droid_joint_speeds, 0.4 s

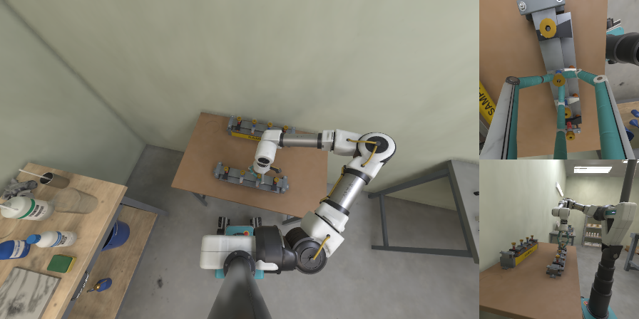R joints 114 40 -121 121 -83 68 128, 379 -104 102, 0 0 -100, -60 80 0, 20, tips 0 -18 198, 18 2 198, -7 11 197. Torso joints 379. Base. Camera 60 -6 1031, 41 1 -91, 2 -100 0

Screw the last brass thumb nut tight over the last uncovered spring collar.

[0.02, -0.02, -0.02, 0.00, 0.01, -0.02, 0.31, 0.76, 0.003, -0.003, 0.003, -0.002, 0.007, 0.002, -0.008, -0.005, 0.002, -0.001, 0.000, 0.000, 0.000]
